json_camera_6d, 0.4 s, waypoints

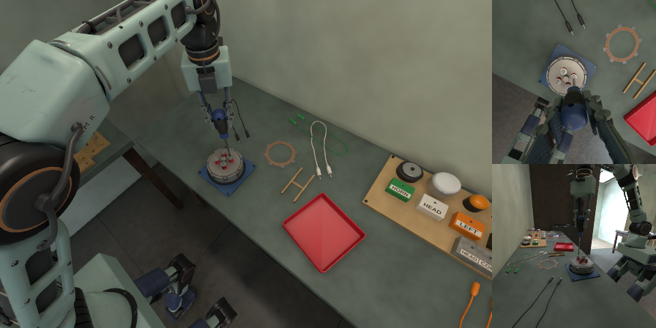R -68 -115 588, 8 56 83, 99 -11 -2, 31. Base. Camera 689, -9 -53 -84
{"arm": {"position": [-0.068, -0.115, 0.588], "rotation": [-0.082, -0.824, 0.561, 0.993, -0.115, -0.023], "gripper": 0.031}, "base": [0.000, 0.000, 0.000]}

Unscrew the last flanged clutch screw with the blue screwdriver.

{"arm": {"position": [-0.069, -0.117, 0.588], "rotation": [0.774, -0.552, 0.309, 0.629, 0.624, -0.463], "gripper": 0.001}, "base": [0.000, 0.000, 0.000]}
